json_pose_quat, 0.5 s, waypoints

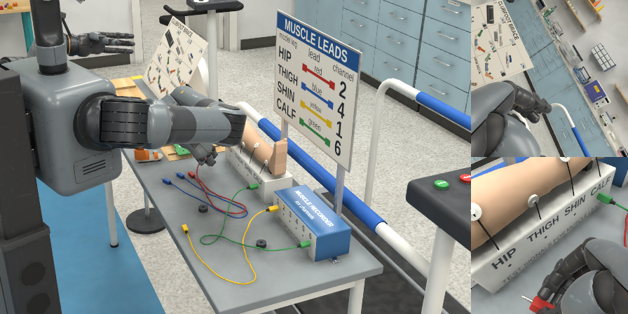R 558 92 56, 49 40 -78, 18 -92 -36, 7, tips 17 36 123, 25 59 124, 6 59 124, -13 42 57. L 441 330 390, 60 -80 -2, -78 -59 21, 96, tips 17 13 122, 29 -106 123, 6 -107 125, -18 -107 121. Base. Camera -548 -1249 941, 60 66 -46, 74 -67 0
{"right": {"position": [0.558, 0.092, 0.056], "rotation": [0.200, -0.942, -0.037, -0.267], "gripper": 0.007, "thumb": [0.017, 0.036, 0.123], "index": [0.025, 0.059, 0.124], "middle": [0.006, 0.059, 0.124], "ring": [-0.013, 0.042, 0.057]}, "left": {"position": [0.441, 0.330, 0.390], "rotation": [0.379, 0.669, -0.250, 0.588], "gripper": 0.096, "thumb": [0.017, 0.013, 0.122], "index": [0.029, -0.106, 0.123], "middle": [0.006, -0.107, 0.125], "ring": [-0.018, -0.107, 0.121]}, "base": [0.000, 0.000, 0.000]}

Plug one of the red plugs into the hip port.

{"right": {"position": [0.567, 0.089, 0.045], "rotation": [0.230, -0.938, 0.107, -0.235], "gripper": 0.000, "thumb": [0.021, 0.062, 0.112], "index": [0.024, 0.045, 0.119], "middle": [0.006, 0.047, 0.118], "ring": [-0.013, 0.043, 0.057]}, "left": {"position": [0.441, 0.331, 0.390]}}
